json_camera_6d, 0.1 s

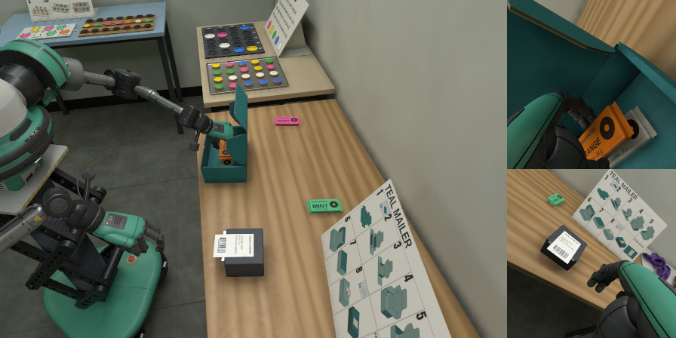R -272 186 809, 7 71 70, 100 -7 -3, 70, tips 15 4 124, 24 89 125, 6 89 125, -10 40 66, -21 39 59. L -104 -85 1278, 3 40 91, -100 3 2, 47, tips 15 -15 124, 24 -77 125, 6 -77 125, -10 -43 56, -22 -42 51. Base. Camera 1706, -3 -71 -70
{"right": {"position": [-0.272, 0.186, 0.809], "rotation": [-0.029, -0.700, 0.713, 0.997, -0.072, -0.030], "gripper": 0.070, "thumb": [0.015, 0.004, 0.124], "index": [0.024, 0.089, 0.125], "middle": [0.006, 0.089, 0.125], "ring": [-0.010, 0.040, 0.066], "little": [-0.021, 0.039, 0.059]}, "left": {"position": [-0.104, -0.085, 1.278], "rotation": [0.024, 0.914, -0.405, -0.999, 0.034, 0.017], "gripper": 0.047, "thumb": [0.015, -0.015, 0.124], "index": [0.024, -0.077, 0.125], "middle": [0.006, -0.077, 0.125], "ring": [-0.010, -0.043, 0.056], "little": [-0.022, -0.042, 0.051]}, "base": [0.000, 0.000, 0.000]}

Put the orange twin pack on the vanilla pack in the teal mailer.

{"right": {"position": [-0.273, 0.185, 0.809], "rotation": [-0.029, -0.701, 0.713, 0.997, -0.072, -0.030], "gripper": 0.070, "thumb": [0.015, 0.004, 0.124], "index": [0.024, 0.089, 0.125], "middle": [0.006, 0.090, 0.125], "ring": [-0.010, 0.040, 0.066], "little": [-0.021, 0.039, 0.059]}, "left": {"position": [-0.101, -0.071, 1.293], "rotation": [0.015, 0.914, -0.405, -0.999, 0.026, 0.021], "gripper": 0.032, "thumb": [0.015, -0.029, 0.122], "index": [0.023, -0.071, 0.124], "middle": [0.006, -0.070, 0.124], "ring": [-0.011, -0.042, 0.056], "little": [-0.021, -0.042, 0.051]}, "base": [0.000, 0.000, 0.000]}
